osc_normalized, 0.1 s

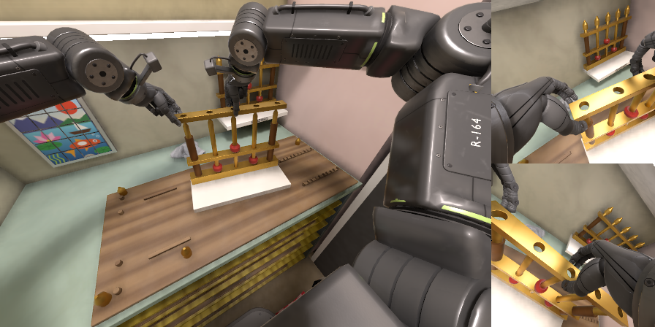R 550 -221 288, 1 0 -100, 99 -17 1, 27, tips 12 21 104, 19 60 105, 5 60 105, -9 36 47, -18 35 43. L 578 -66 286, -7 -45 -89, -99 16 0, 41, tips 13 -13 104, 20 -66 106, 6 -66 105, -8 -34 55, -18 -33 50. Base. Camera 128 -40 489, 66 -34 -67, -46 -89 0

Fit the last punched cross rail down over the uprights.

[0.000, 0.000, 0.000, 0.000, 0.000, 0.000, 0.71, 0.000, 0.000, 0.000, 0.000, 0.000, 0.000, 0.000, 0.000, 0.000, 0.000, 0.000, 0.000, 0.000, 0.000, 0.000, 0.000, 0.000, 0.000, 0.000, 0.000, 0.000, 0.02, -0.001, -0.010, -0.005, 0.000, 0.010, 0.000, 0.000, 0.010, 0.000, 0.000, 0.000, 0.000, 0.000, 0.000, 0.000, 0.000, 0.000, 0.000]
